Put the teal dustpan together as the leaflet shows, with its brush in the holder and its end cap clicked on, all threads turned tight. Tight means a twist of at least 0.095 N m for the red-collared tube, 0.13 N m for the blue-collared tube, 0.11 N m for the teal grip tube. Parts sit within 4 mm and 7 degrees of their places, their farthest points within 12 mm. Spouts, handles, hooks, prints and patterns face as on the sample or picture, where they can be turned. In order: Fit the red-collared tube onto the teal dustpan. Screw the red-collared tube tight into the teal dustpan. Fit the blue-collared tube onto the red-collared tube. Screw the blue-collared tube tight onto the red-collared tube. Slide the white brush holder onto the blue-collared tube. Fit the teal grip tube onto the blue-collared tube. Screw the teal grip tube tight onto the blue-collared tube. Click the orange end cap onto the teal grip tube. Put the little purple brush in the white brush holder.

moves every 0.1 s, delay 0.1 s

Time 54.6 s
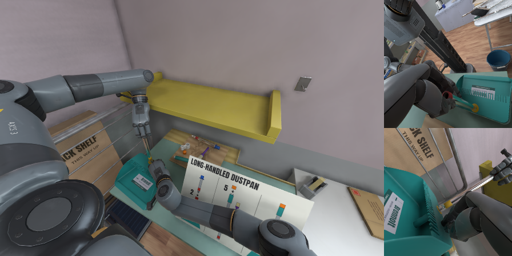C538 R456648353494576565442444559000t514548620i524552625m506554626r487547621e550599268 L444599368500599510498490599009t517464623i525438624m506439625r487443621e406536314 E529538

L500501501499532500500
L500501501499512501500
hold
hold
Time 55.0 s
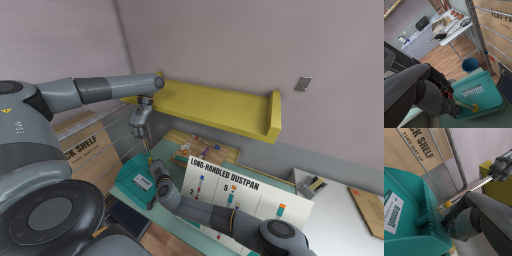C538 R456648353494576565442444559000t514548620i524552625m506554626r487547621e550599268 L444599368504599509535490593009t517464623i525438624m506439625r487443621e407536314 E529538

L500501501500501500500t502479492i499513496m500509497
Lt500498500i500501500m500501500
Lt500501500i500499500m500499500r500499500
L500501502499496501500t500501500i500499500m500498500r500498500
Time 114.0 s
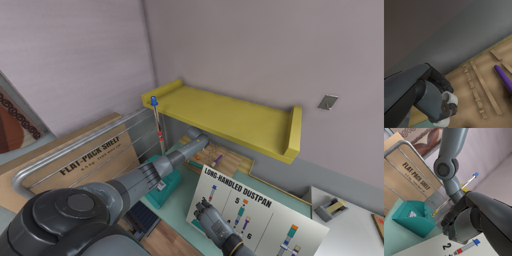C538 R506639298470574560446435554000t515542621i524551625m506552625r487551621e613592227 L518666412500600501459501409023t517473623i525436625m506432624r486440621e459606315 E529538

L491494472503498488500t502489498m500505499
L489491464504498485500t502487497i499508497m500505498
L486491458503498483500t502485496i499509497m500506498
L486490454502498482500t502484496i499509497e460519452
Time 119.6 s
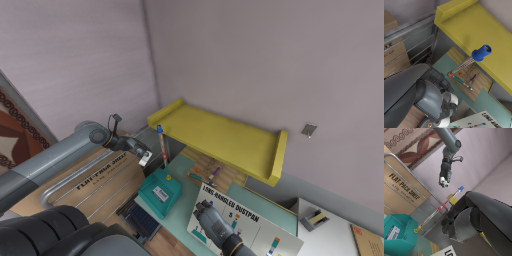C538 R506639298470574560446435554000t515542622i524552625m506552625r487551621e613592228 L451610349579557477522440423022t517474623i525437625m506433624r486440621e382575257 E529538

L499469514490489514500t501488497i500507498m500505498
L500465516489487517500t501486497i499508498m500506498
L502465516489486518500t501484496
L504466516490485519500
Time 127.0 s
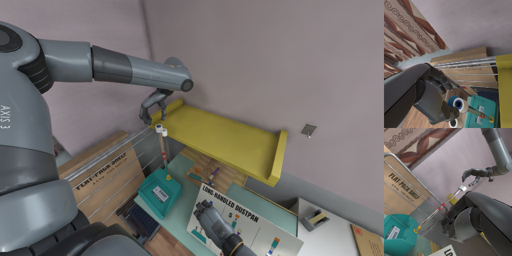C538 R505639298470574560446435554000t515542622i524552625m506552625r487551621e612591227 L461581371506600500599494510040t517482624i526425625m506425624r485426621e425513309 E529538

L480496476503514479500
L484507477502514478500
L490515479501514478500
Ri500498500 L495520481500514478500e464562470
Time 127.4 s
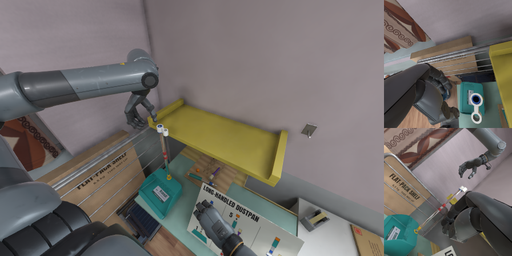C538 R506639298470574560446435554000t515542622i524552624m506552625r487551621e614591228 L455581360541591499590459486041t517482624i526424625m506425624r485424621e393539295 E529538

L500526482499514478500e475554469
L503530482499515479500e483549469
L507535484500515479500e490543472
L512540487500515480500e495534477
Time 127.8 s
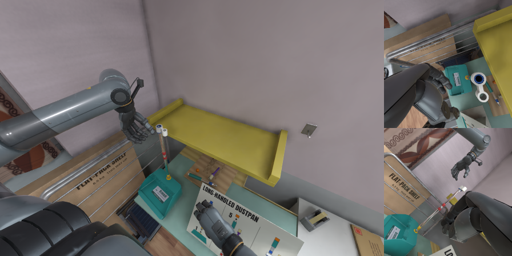C538 R506639298470574560446435554000t515542622i524552625m506552625r487551621e613591228 L457593352567573486567433468041t517482624i526424625m506425624r485424621e384561282 E529538

L519542490500515484500
L524542492501514487500
L529540494503513491500
L531538494504512494500
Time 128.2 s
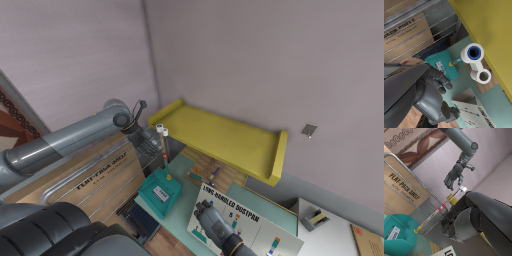C538 R506639298470574560446435554000t515542622i524552625m506552625r487551621e613591227 L467610347576558471543422455041t517482624i526424625m506425624r485424621e384569278 E529538

L533536495506511497500
L533536496508510500500
L531537498510509503500
L530538501511507506500
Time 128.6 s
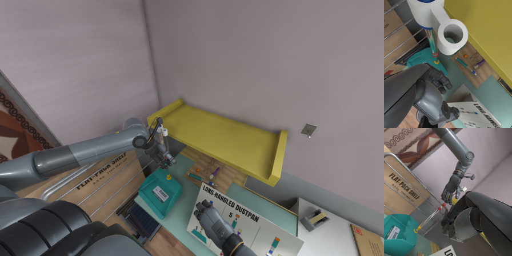C538 R506639298470574560446435554000t515542622i524552625m506552625r487551621e613591228 L481626345571561465533427440041t517482624i526424625m506425624r485424621e387568286 E529538

L527539506513506508500
L524539510515505510500
L521540512517505511500
L519541514519505511500
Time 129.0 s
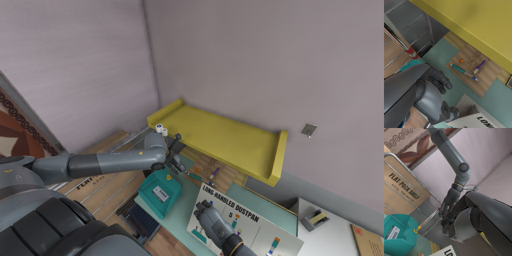C538 R506639298470574560446435554000t515542622i524552625m506552625r487551621e613591227 L492644349559576473534446423041t517482624i526424625m506425624r485424621e394578296 E529538

L517542517519506511500
Ri500497499 L515541520519508511500
L513541522518510511500
L511541525517511509500
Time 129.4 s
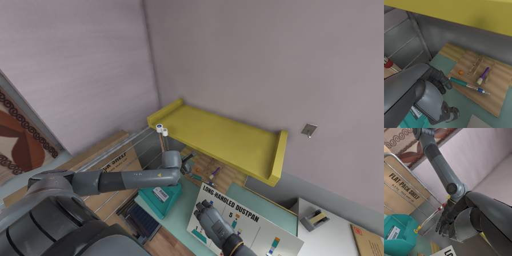C538 R506639298470574560446435554000t515542623i524552625m506552625r487551621e613591227 L499662357544589489529474408041t517482624i526424625m506425624r485424621e406595299 E529538

Ri500498499 L510540528515514508500
L509539530513516508500e525514510
L509537531511518509500e526510514
L509537531509520509500e528508516
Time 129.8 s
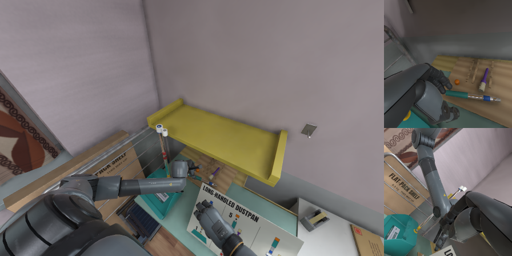C538 R506639298470574560446435554000t515542623i524552625m506552625r487551621e613592227 L504680369531595497506495400041t517482624i526424625m506425624r485424621e417603303 E529538

L510535528507521510500e530506518
L511533524506522512500e533503518
L512530518505521513500
L512526512504519513500
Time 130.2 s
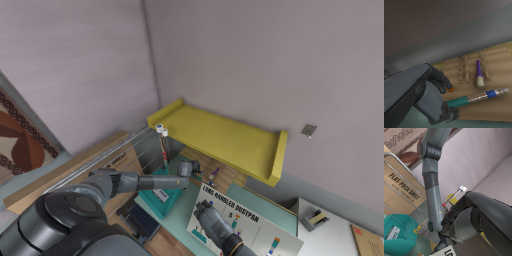C538 R506639298470574560446435554000t515542623i524552625m506552625r487551621e613592227 L510695378513599498473501404041t517482624i526424625m506425624r485424621e432605311 E529538

L510519507503514511500
L507512504502509508500
L503506502501505504500
hold
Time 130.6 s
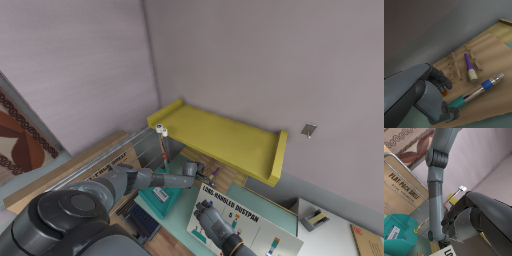C538 R506639298470574560446435554000t515542623i524552625m506552625r487551621e613592227 L513702380501600499458500409041t517482624i526424625m506425624r485424621e440605314 E529538

L499500500
hold
L500501500
L500506500
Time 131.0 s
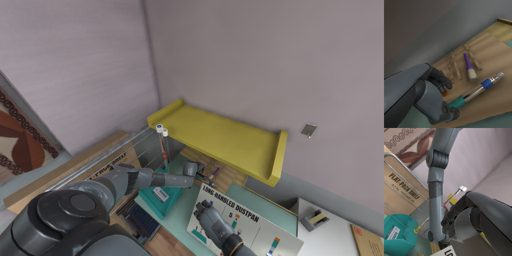C538 R506639298470574560446435554000t515542623i524552625m506552625r487551621e613592227 L513702380501600499458500409041t517482624i526424625m506425624r485424621e441606314 E529538

L500513501501500501500
L500519501
L500521501
L500518500
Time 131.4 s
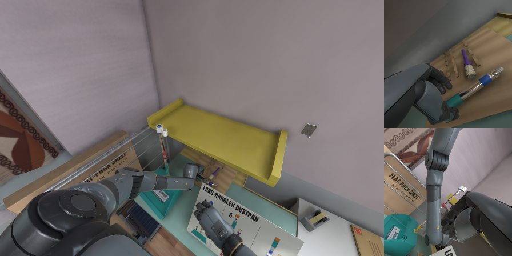C538 R506639298470574560446435554000t515542623i524552625m506552625r487551621e613592227 L513709381500600500458500409041t517482624i526424625m506425624r485424621e447610311 E529538

L500513500
L500507500
L500502500
hold
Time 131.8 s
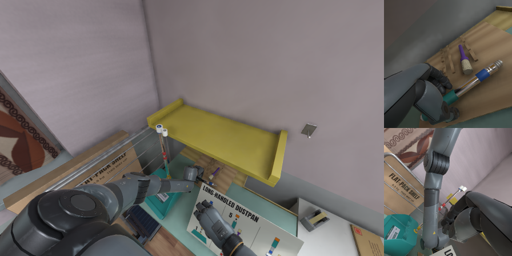C538 R506639298470574560446435554000t515542623i524552625m506552625r487551621e613592227 L513713381500600500458500409041t517482624i526424625m506425624r485424621e451612309 E529538

hold
L499500499t500493499i499507499m500505500r500504500
L499500499500501500500
Lt500494500i499506500m500505500r500504500
L500499500500499500500t500497500i500504500m500505500r500504500
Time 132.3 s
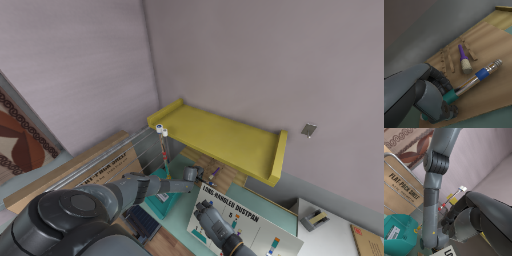C538 R506639298470574560446435554000t515542623i524552625m506552625r487551621e613592227 L513713381500600500457500410029t517476623i526431625m506430624r485428621e450612309 E529538

Lt500497500i500504500m500505500r500504500
L500500500t500496500i499505500m500505500r500504500
Li500502500m500505500r500504500
Lt500497500i500499500m500505500r500504500
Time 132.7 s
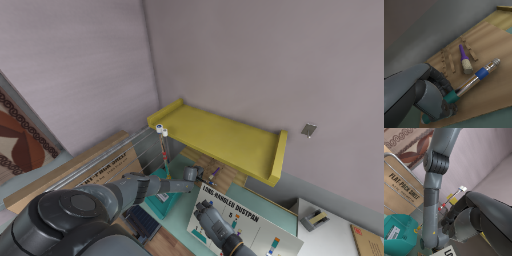C538 R506639298470574560446435554000t515542623i524552625m506552625r487551621e613592227 L513713381500600500458500409021t517473624i525435625m506435625r486433621e450612309 E529538

L501500501t500500499i500502500m500500499r500505500
L501500502t500494498i500506499m500501499r501507500
Lt501487497i499509498m500502499
Lt502483496i499509497m500504499r500503500
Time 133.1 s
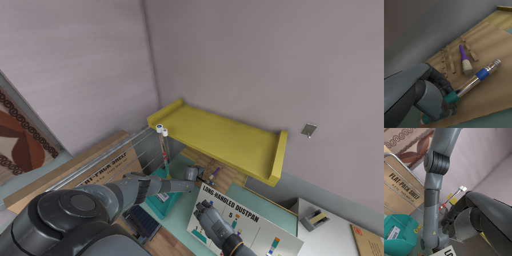C538 R506639298470574560446435554000t515542623i524552625m506552625r487551621e613592227 L513713381500600500458500409020t517472623i525436625m506436624r486439621e451612309 E529538

L500499500r500502499
L500496500t502483495i499510497m500505498r500503499
L500488500
L500481500e482489510
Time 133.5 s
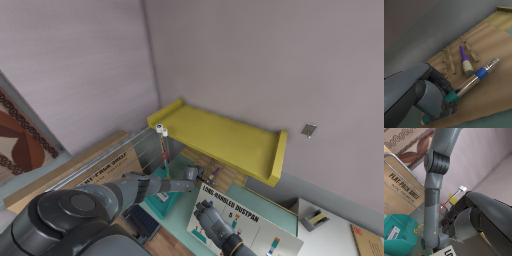C538 R506639298470574560446435554000t515542623i524552625m506552625r487551621e613592227 L513712381500600500458500409018t517471623i525436625m506437624r486439621e450611310 E529538

L500479500m500504499e482488511
L500481500e485489508
L500488500
hold
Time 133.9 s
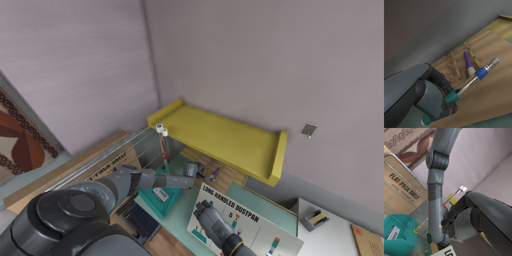C538 R506639298470574560446435554000t515542623i524552625m506552625r487551621e613591227 L513703381500600500458500409018t517471623i525436625m506437624r486439621e443606314 E529538

hold
hold
hold
L494495502501504502500
L488490504503509505500
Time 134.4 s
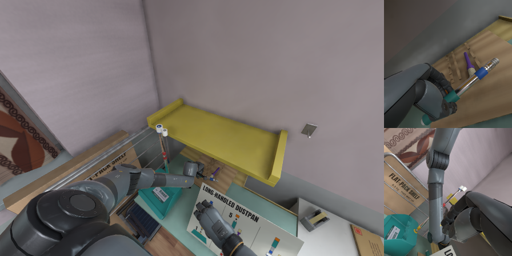C538 R506639298470574560446435554000t515542623i524552625m506552625r487551621e613591227 L512702382499600501456500410018t517471623i525436625m506437624r486439621e441605314 E529538

L481485505504514508500
L476482504505518510500t501484496
L474480499506520511500
L476479492507522512500
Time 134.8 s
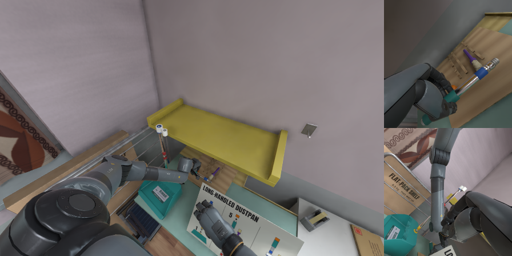C538 R506639298470574560446435554000t515542623i524552625m506552625r487551621e613591227 L502695383486598511435499424018t517471623i525436625m506437624r486439621e432596318 E529538

L479479485506523511500
L482480481505524510500e476470505
L485479476504525508500e476468503
Ri500499499 L487478472503525505500e475469499
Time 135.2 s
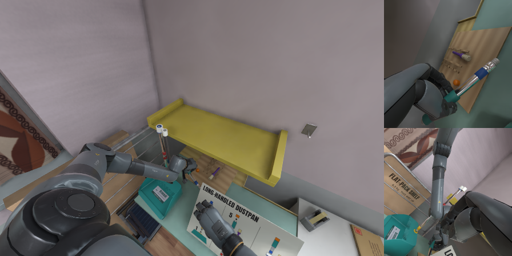C538 R506639298470574560446435554000t515542623i524552625m506552625r487551621e613592227 L494685376478594527412493452018t517471624i525436625m506437624r486439621e420583320 E529538

L488477470502526502500e475469496
L489475470500527500500e476468494
Ri500498500 L490473471499526498500e478468492
L490470472498526496500
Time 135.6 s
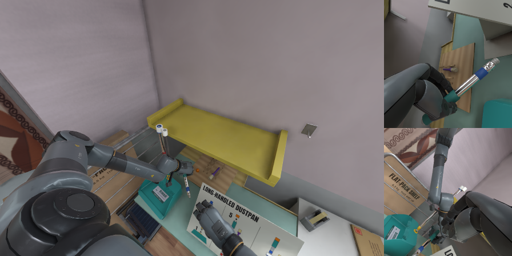C538 R506639298470574560446435554000t515542623i524552624m506552625r487551621e613591227 L490676365488593535401493485018t517471624i525436625m506437624r486439621e412573318 E529538

L490467474497526495500
L491463477498525493500
L492459479499524492500
L492457480501522493500
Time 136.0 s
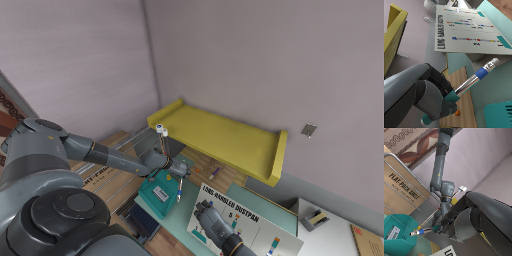C538 R506639298470574560446435554000t515542623i524552625m506552625r487551621e613592227 L486658352512593534404502528018t517471624i525436625m506437624r486439621e401556311 E529538

L494454483502519493500
L496453485504517493500
L499453487506515493500
Ri500498499 L502452489507514493500
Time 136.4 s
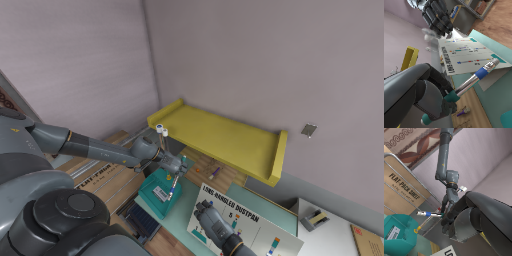C538 R506639298470574560446435554000t515542623i524552625m506552625r487551621e613592227 L484638345530589535415508552018t517471624i525436625m506437624r486439621e397542302 E529538

L504452490508512493500
L505453492509510492500
L505456493509508493500
L505461494508507494500
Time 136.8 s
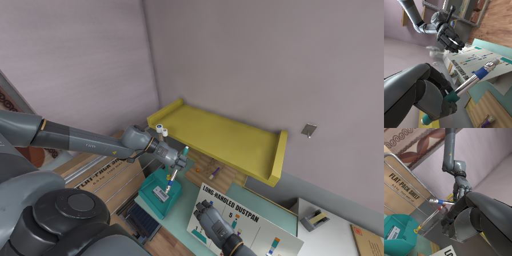C538 R506639298470574560446435554000t515542623i524552625m506552625r487551621e613592227 L486620342544581539425509565018t517471624i525436625m506437624r486439621e395532296 E529538

L505471495507505495500
L504480497505503497500
L501490499502502498500
L500497500
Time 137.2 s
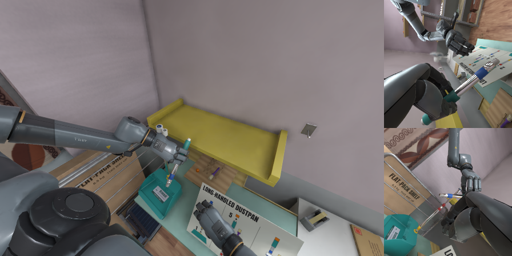C538 R506639298470574560446435554000t515542623i524552625m506552625r487551621e613592228 L488608340552574543430507571018t517471624i525436625m506437624r486439621e395524288 E529538

L500500500500500500500
L500500500
hold
hold
B500500508
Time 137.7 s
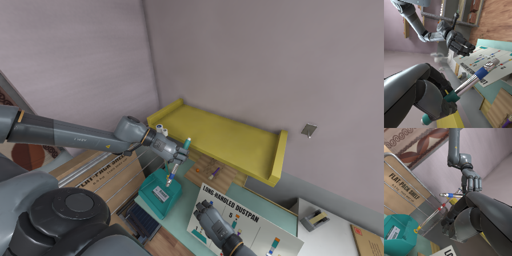C538 R506639298470574560446435554000t515542623i524552625m506552625r487551621e613592227 L488608340552574543430507571018t517471624i525436625m506437624r486439621e395524288 E529538

B500500524
R499500500 L499500500 B500500542
L497500500 B500500556
R497500500 L496500500 B500500564
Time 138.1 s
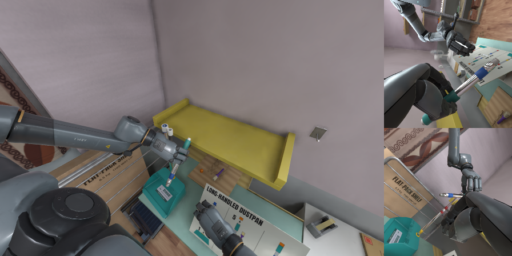C538 R505639298470574560446435554000t515542623i524552625m506552625r487551621e612592230 L488608340551574543430507571018t517471624i525436625m506437624r486439621e393524286 E529538

B500500568
B500500567
R501500499500499500500 B500500562
B500500552
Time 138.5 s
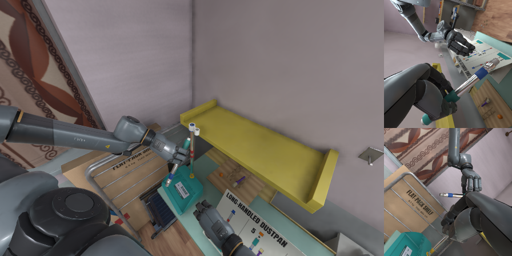C538 R506640298470574560446435554000t515542623i524552625m506552625r487551621e613592230 L488608340552574543430508571018t517471624i525436625m506437624r486439621e394524286 E529538

B500500539
B500500522
L502500500
R502500500500501500500
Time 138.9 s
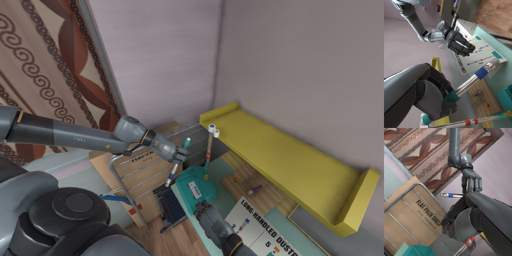C538 R506640298470575559445435553000t515542623i524552625m506552625r487551621e614591227 L488608340552574543430508571018t517471624i525436625m506437624r486439621e396524288 E529538

hold
hold
hold
Lt500484495i499509497m500505498r500504498
